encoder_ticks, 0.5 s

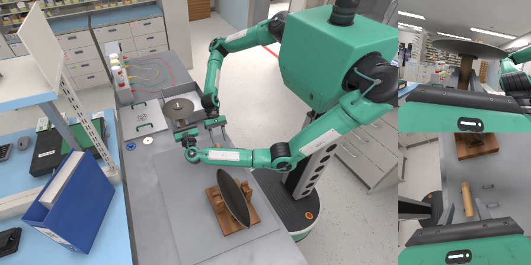R joints 43 53 -80 112 -99 41 -43, 438 -125 85, 1 65 -76, 100 -3 -1, 52. L joints 30 -11 -27 56 -59 65 -104, 613 -205 255, 0 -92 38, -100 0 1, 25. Torso joints 831. Base. Camera 751 574 942, -20 -67 -72, -94 34 -6
2538,2653,1136,3317,918,2518,1562,52,2394,1924,1737,2685,1382,2784,867,25,831,0,0,2048

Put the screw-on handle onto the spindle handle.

2537,2647,1135,3307,929,2519,1540,52,2393,1923,1737,2689,1383,2783,868,0,831,0,0,2048
